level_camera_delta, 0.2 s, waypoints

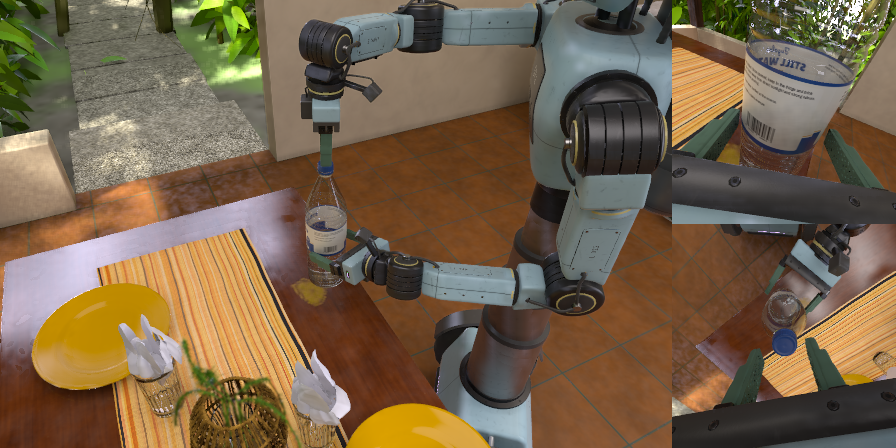R -17 512 828, -1 100 0, 3 0 -100, 48. L -3 746 815, -66 25 70, 73 -1 69, 97. Camera 853, 0 64 77, 100 0 0

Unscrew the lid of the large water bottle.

R500500500500545499500 L486500515500500499497
